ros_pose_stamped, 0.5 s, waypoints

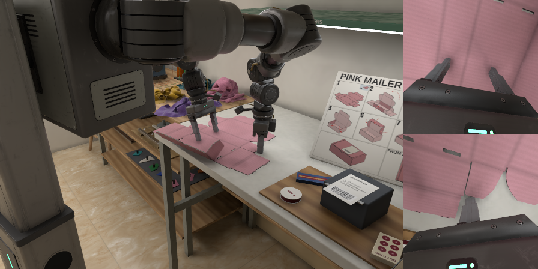R 576 -189 12, 0 0 -100, 92 40 0, 0. L 560 36 17, -2 -31 -95, -100 6 0, 90. Base. Camera -289 -658 526, 69 59 -42, 64 -77 -2
right_pose: {position: {x: 0.5759, y: -0.1886, z: 0.0124}, orientation: {x: 0.547, y: 0.837, z: 0.002, w: 0.000}}
right_gripper: {position: 0.0000}
left_pose: {position: {x: 0.5602, y: 0.0357, z: 0.0171}, orientation: {x: 0.679, y: -0.718, z: 0.108, w: 0.114}}
left_gripper: {position: 0.0899}
base: {forward: 0.0000, left: 0.0000, turn_left: 0.000}

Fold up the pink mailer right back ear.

right_pose: {position: {x: 0.5781, y: -0.1792, z: 0.0327}, orientation: {x: 0.548, y: 0.837, z: 0.002, w: 0.000}}
left_pose: {position: {x: 0.5586, y: 0.0363, z: 0.0061}, orientation: {x: 0.677, y: -0.720, z: 0.106, w: 0.114}}
left_gripper: {position: 0.0903}
